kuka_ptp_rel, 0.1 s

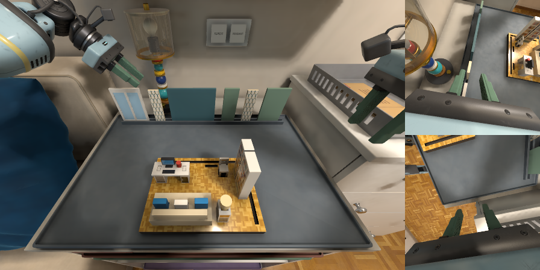R joints 158 63 -99 112 -67 105 -39, 435 -321 201, 0 0 -100, 100 0 0, 45. L joints -46 146 93 54 -52 85 -68, 665 203 193, 4 -64 -76, -100 0 -6, 34. Torso joints 319. Base. Head 0 45. Camera 223 0 392, 71 0 -71, 0 -100 0

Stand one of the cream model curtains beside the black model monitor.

R: PTP_REL {A1 -0.06, A2 0.07, A3 -0.03, A4 -0.09, A5 -0.06, A6 -0.02, A7 -0.16}
L: PTP_REL {A1 0.00, A2 0.16, A3 -0.02, A4 -0.16, A5 -0.02, A6 0.02, A7 0.00}
SET_base({forward 0.6, left -6.4, turn_left 0.01})
